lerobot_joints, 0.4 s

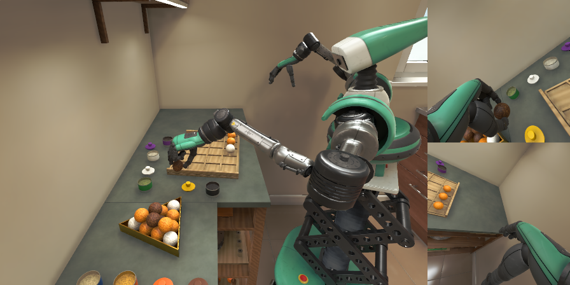R joints 122 70 -73 129 -92 95 -122, 421 -209 250, 0 0 -100, 100 0 0, 96, tips 15 -12 123, 21 106 124, 4 106 125, -13 107 122, -28 104 102. L joints 81 94 -67 117 45 -65 66, 522 486 121, 25 17 -95, -80 -52 -30, 19, tips 15 -22 124, 15 -69 126, 7 -44 69, -10 -40 61, -21 -40 56. Torso joints 204. Camera 70 963 544, 48 -74 -47, -84 -54 -1
{"right_j1.pos": 121.6, "right_j2.pos": 69.8, "right_j3.pos": -73.0, "right_j4.pos": 128.6, "right_j5.pos": -92.5, "right_j6.pos": 95.2, "right_j7.pos": -122.1, "right_grip.pos": 100, "right_thumb_x.pos": 14.9, "right_thumb_y.pos": -12.0, "right_thumb_z.pos": 123.1, "right_index_x.pos": 21.1, "right_index_y.pos": 105.6, "right_index_z.pos": 124.2, "right_middle_x.pos": 3.9, "right_middle_y.pos": 106.3, "right_middle_z.pos": 125.3, "right_ring_x.pos": -12.5, "right_ring_y.pos": 106.7, "right_ring_z.pos": 121.6, "right_little_x.pos": -28.1, "right_little_y.pos": 104.4, "right_little_z.pos": 102.2, "left_j1.pos": 81.2, "left_j2.pos": 94.1, "left_j3.pos": -67.2, "left_j4.pos": 117.1, "left_j5.pos": 44.7, "left_j6.pos": -65.5, "left_j7.pos": 66.3, "left_grip.pos": 20, "left_thumb_x.pos": 14.8, "left_thumb_y.pos": -22.4, "left_thumb_z.pos": 124.3, "left_index_x.pos": 14.8, "left_index_y.pos": -68.6, "left_index_z.pos": 125.7, "left_middle_x.pos": 6.7, "left_middle_y.pos": -43.7, "left_middle_z.pos": 69.2, "left_ring_x.pos": -10.0, "left_ring_y.pos": -40.4, "left_ring_z.pos": 61.5, "left_little_x.pos": -21.4, "left_little_y.pos": -40.0, "left_little_z.pos": 55.9, "t1.pos": 203.8}

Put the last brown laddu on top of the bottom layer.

{"right_j1.pos": 121.7, "right_j2.pos": 69.8, "right_j3.pos": -72.9, "right_j4.pos": 128.6, "right_j5.pos": -92.4, "right_j6.pos": 95.4, "right_j7.pos": -122.1, "right_grip.pos": 100, "right_thumb_x.pos": 14.9, "right_thumb_y.pos": -12.0, "right_thumb_z.pos": 123.1, "right_index_x.pos": 21.1, "right_index_y.pos": 105.6, "right_index_z.pos": 124.2, "right_middle_x.pos": 3.9, "right_middle_y.pos": 106.3, "right_middle_z.pos": 125.3, "right_ring_x.pos": -12.6, "right_ring_y.pos": 106.7, "right_ring_z.pos": 121.6, "right_little_x.pos": -28.2, "right_little_y.pos": 104.3, "right_little_z.pos": 102.2, "left_j1.pos": 82.8, "left_j2.pos": 108.3, "left_j3.pos": -72.4, "left_j4.pos": 115.9, "left_j5.pos": 48.0, "left_j6.pos": -53.5, "left_j7.pos": 61.9, "left_grip.pos": 4, "left_thumb_x.pos": 15.0, "left_thumb_y.pos": -26.8, "left_thumb_z.pos": 123.6, "left_index_x.pos": 15.1, "left_index_y.pos": -64.4, "left_index_z.pos": 125.0, "left_middle_x.pos": 6.6, "left_middle_y.pos": -43.7, "left_middle_z.pos": 69.2, "left_ring_x.pos": -10.1, "left_ring_y.pos": -40.4, "left_ring_z.pos": 61.2, "left_little_x.pos": -21.1, "left_little_y.pos": -40.0, "left_little_z.pos": 55.9, "t1.pos": 203.2}
